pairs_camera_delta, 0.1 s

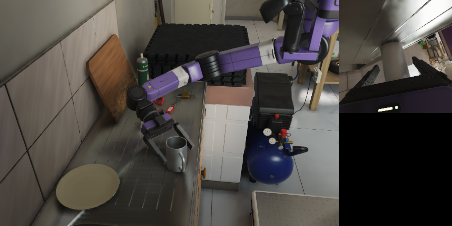R 27 134 1051, 58 73 -37, 78 -35 52, 110. Camera 1550, -2 -84 -54

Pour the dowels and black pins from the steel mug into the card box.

position x=+8 y=+10 z=-6 rotation rx=-0.1 ry=+0.1 rz=+0.1
